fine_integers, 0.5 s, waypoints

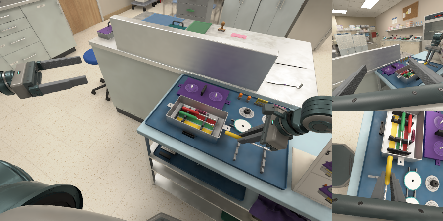R 514 -152 85, 19 36 -91, 97 -18 14, 15. L 448 436 307, 72 -69 -7, -69 -72 4, 128. Base. Camera 126 25 602, 62 21 -75, 32 -95 0
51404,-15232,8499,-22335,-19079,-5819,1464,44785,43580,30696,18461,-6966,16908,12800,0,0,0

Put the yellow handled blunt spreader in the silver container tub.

55830,2160,10409,-22292,-19041,-5868,864,44858,43683,30579,18456,-6969,16914,12800,4,3,1
